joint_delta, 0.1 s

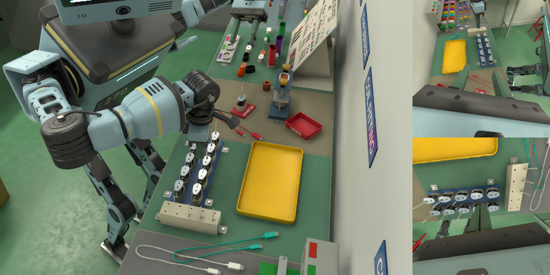R joints 137 27 -92 100 105 -93 41, 490 -90 954, -1 0 -100, 53 -85 -1, 1. L joints 153 91 -87 129 -43 69 137, 364 263 1093, 23 -76 -61, -97 -14 -20, 50. Torso joints 330. Base. Camera 990 -685 1720, -46 57 -67, 78 63 0

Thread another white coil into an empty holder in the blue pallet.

R496480498495502511584499 B500500500
